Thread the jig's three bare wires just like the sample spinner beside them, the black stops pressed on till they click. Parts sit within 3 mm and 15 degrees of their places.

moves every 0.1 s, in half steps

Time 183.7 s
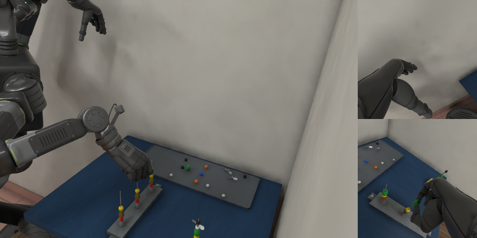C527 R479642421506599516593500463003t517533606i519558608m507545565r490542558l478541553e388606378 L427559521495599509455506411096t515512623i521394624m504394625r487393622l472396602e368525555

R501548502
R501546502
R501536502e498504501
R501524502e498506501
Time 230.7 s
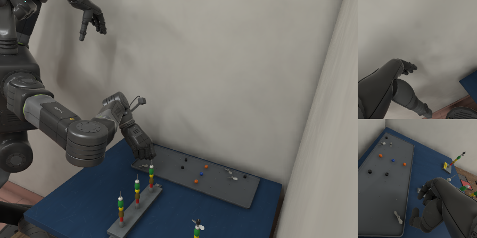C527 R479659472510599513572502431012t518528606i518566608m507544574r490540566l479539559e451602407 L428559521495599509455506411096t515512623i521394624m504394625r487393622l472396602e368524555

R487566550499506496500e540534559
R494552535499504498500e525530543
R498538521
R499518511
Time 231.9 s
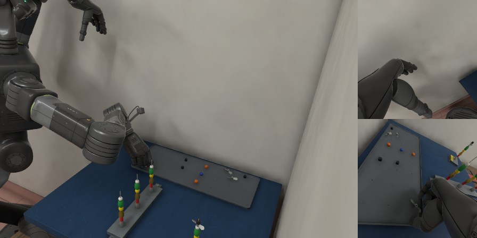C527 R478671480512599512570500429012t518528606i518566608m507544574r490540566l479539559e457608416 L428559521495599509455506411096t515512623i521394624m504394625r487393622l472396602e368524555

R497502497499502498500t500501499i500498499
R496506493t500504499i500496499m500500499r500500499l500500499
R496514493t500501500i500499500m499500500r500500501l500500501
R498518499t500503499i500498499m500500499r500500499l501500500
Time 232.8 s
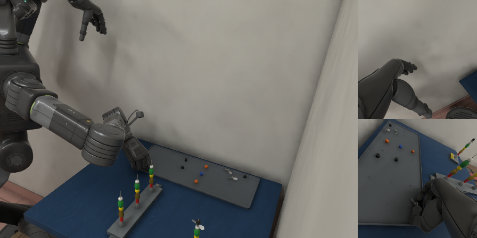C527 R477675478513599512569500428008t518531606i518563608m506543574r490540566l479539560e456610416 L428559521495599509455506411096t515512623i521394624m504394625r487393622l472396602e368524555

Rt500504500i500495500
Rt500505500
Ri501495500
Ri501495500
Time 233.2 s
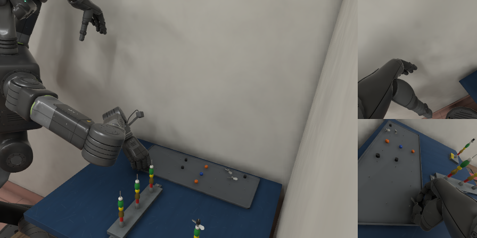C527 R477675478513599512569500428001t518535606i518559608m506544574r490540566l478539560e457610416 L428559521495599509455506411096t515512623i521394624m504394625r487393622l472396602e368524555

Rt500501500i501495500
Rt500501500i500495500
Rt500502500
Rt500500499i500499499m500500499r500500499l501500499
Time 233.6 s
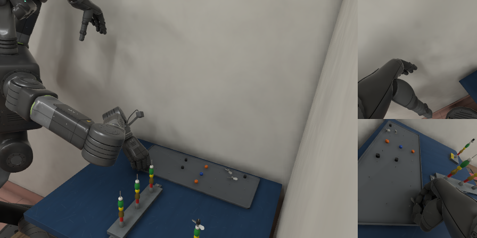C527 R477675478513599512569500428000t517536607i519555609m506544574r490540566l478539560e457610416 L428559521495599509455506411096t515512623i521394624m504394625r487393622l472396602e368524555

Rt500501498i500498498m500500497r500500497l501500497
Rt501502498i501496498
Rm500500497r500500497l500500497
Rm500500497r500500497
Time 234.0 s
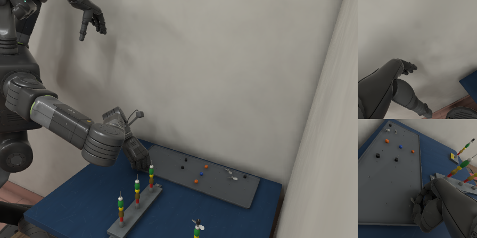C527 R477675478513599512569500428000t518536605i519554608m507544571r490540563l479539557e457610416 L428559521495599509455506411096t515512623i521394624m504394625r487393622l472396602e368524555

Rt500502500m500500497l500501498
Rm500500497r500501498
R498494501l500501499
R498486501
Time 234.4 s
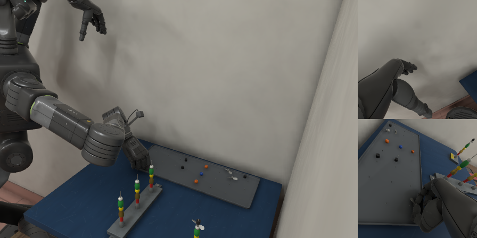C527 R477675478512599512569500428000t518535606i519553608m507544568r490541561l479540555e456610416 L428559521495599509455506411096t515512623i521394624m504394625r487393622l472396602e368524555

R499474496500498500500
R499460490
R504444478500494500500t500504499r500501499l500500499
R513426465500490500500
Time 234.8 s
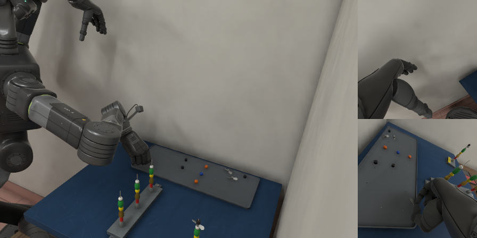C527 R477668476512599512571500429000t518535606i519553608m507544567r490541561l478540555e455606412 L428559521495599509455506411096t515512623i521394624m504394625r487393622l472396602e368524555

R524414455499486498500
R531408449500486500500
R529408443500486500500
R524406439500486500500
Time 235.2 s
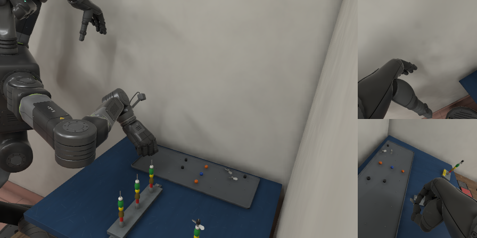C527 R483649465511598514578500437000t517536607i519553608m507544567r490542560l478540554e444599399 L428559521495599509455506411096t515512623i521394624m504394625r487393622l472396602e368524555

R511412432500484500500
R502420422500484500500
R494438410499482498500e382494431
R488460401499480498500e364500436
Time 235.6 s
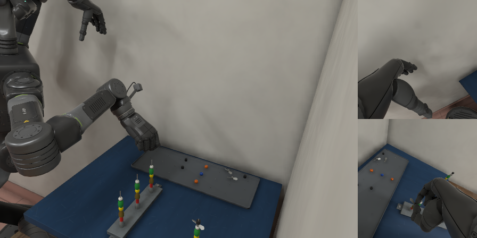C527 R484635449510598515584499446000t517536607i519553608m507544567r490542560l478540554e426595386 L428559521495599509455506411096t515512623i521394624m504394625r487393622l472396602e368524555

R476480397500478500500e351506446
R465490396500476500500e340506457
R454496399500474500500e336510473
R445498404500474500500e338514489
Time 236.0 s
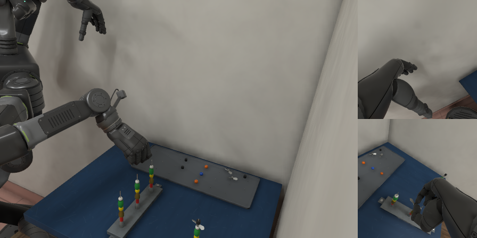C527 R476633428507598516592500461000t517536607i519553608m507544567r490542560l478540554e396596378 L427559521495599509455506411096t515512623i521394624m504394625r487393622l472396602e368524555

R448498403500474500500e353516504
R464498400500472500500e382516512
R480502402498474501500e419516513
R489508414498478501500
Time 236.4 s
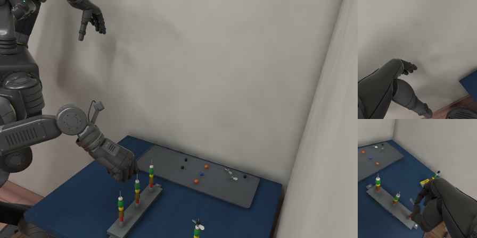C527 R469634409504598517597500478000t517536607i519553608m507544567r490542560l478540554e372599379 L427559521495599509455506411096t515512623i521394624m504394625r487393622l472396602e368524555

R495518441500484500500
R497524470
R500520492
hold
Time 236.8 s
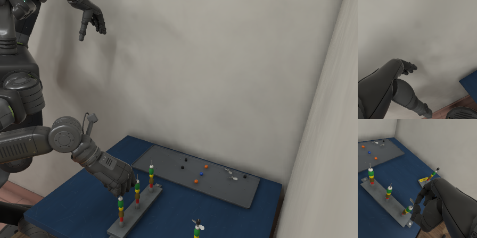C527 R469638403503598518599500483000t517536607i519553608m507544567r490542560l478540554e368601380 L427559521495599509455506411096t515512623i521394624m504394625r487393622l472396602e368524555

R501500502498500501500
hold
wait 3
R501498504
R504498505
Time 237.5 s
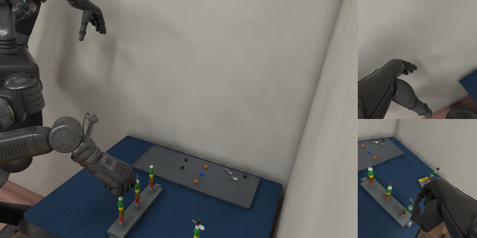C527 R469638402503598518599500483000t517536607i519553608m507544567r490542560l478540554e368601380 L427559521495599509455506411096t515512623i521394624m504394625r487393622l472396602e368524555

hold
hold
hold
R502498501496490495500
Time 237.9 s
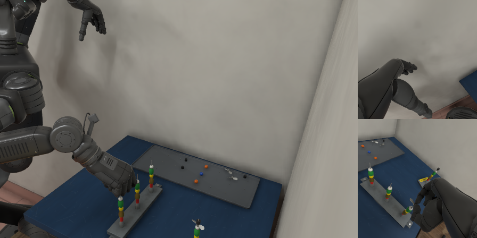C527 R469638403503598517599500483000t517536607i519553608m507544567r490542560l478540554e368601380 L427559521495599509455506411096t515512623i521394624m504394625r487393622l472396602e368524555

R502498499495482491500
R502498501495476489500
R501498504495478491500e493522504
R501500504498484494500t501504497i500498499
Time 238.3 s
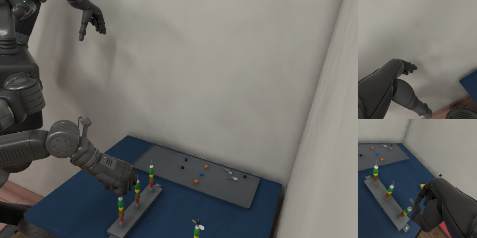C527 R470638402507599515600494497000t517536607i519553608m507544567r490542560l478540554e367604381 L427559521495599509455506411096t515512623i521394624m504394625r487393622l472396602e368524555

R501504504
R501506502
R501510502
R501514502
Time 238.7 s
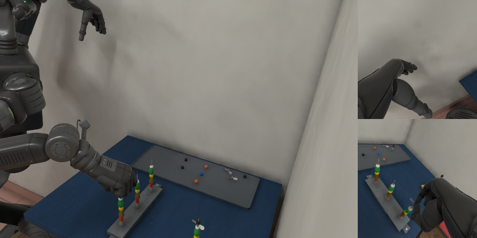C527 R470640402507599515600492500000t518537606i519554608m507544567r490542560l478540554e366605381 L427559521495599509455506411096t515512623i521394624m504394625r487393622l472396602e368524555

R501518504
R501522504
R501522504
R501516504
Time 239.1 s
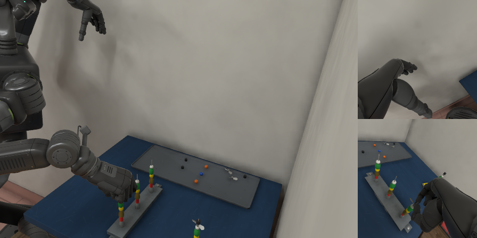C527 R470644402507599516600493500000t518537606i519554608m507544567r490542560l478540554e366606381 L427559521495599509455506411096t515512623i521394624m504394625r487393622l472396602e368524555

hold
R501500504498500501500
hold
Rt500503499
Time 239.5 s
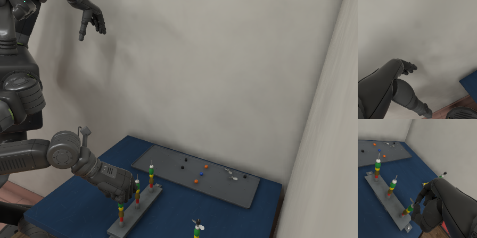C527 R470644402507599515600493500000t518536606i519554608m507544567r490542560l478540554e366606381 L427559521495599509455506411096t515512623i521394624m504394625r487393622l472396602e368524555

Rt500501500i500499500
R501498502t500501500i500500501
R501496502t500499500i500501500
R501494502t500498500i500502500
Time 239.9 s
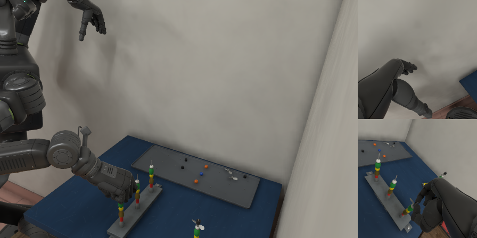C527 R470644402507599515600493500000t518536606i519554609m507544567r490542560l478540554e366606381 L427559521495599509455506411096t515512623i521394624m504394625r487393622l472396602e368524555

Rt500497500i499503500
R501494504t500493500i499509499m500500502r500500502l500500502
R501486504t500492502i499510500r500498503l500499504
R501476504t500495501m500500502r500499505
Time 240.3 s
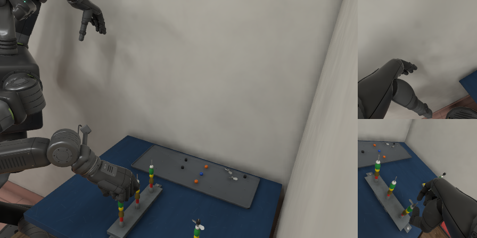C527 R470643402507599515600493500010t518529607i518563608m507544569r490541562l478539557e366605381 L427559521495599509455506411096t515512623i521394624m504394625r487393622l472396602e368524555

R504462505m500500505r500499503l501499503e503496497
R509448508500502500500t500500499r500500502e511492495
R527448521504508499500r500500502l501500501e533488490
R556468540506516498500l500500501e560484484
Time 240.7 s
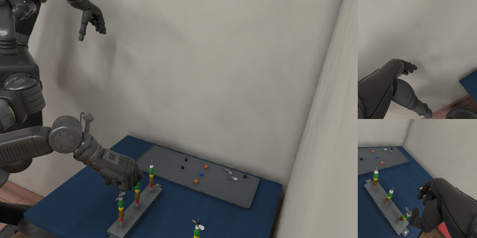C527 R473634405508598516600492496011t518528606i518565608m507544573r490540565l479539559e369603380 L427559521495599509455506411096t515512623i521394624m504394625r487393622l472396602e368524555

R581488557508522498500e591484484
R597500567510526497500e609486487
R600510571510528497500e617490495
R598520571510528497500e613492500
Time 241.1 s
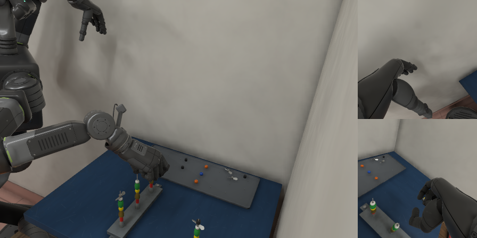C527 R492635417513597521597492479011t518528606i518565608m507544574r490540566l479539559e389601378 L428559521495599509455506411096t515512623i521394624m504394625r487393622l472396602e368524555

R595532568510528497500m500500501e615492510
R593540567510526497500e611494517
R593544567509526495500
R592548565509526495500
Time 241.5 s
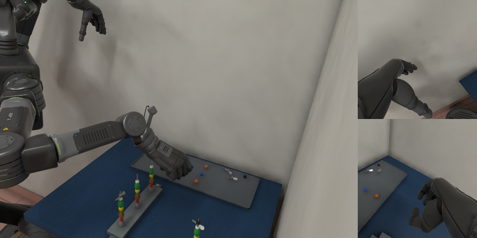C527 R510643430518595524592492461011t518528606i518565608m507544574r490540566l479539560e411599381 L427559521495599509455506411096t515512623i521394624m504394625r487393622l472396602e368524555

R592544565509526495500
R592546565510526497500
R590546565510526497500
R590546565510528497500
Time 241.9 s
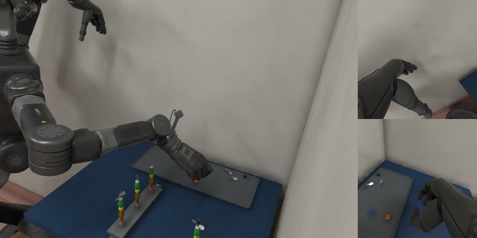C527 R528652443524593527584494446011t518528606i518565608m507544574r490540566l479539560e433598391 L428559521495599509455506411096t515512623i521394624m504394625r487393622l472396602e368524555

R592546565510528497500e603496582
R592546565508526498500
R594544564507526496500
R589548563509526495500
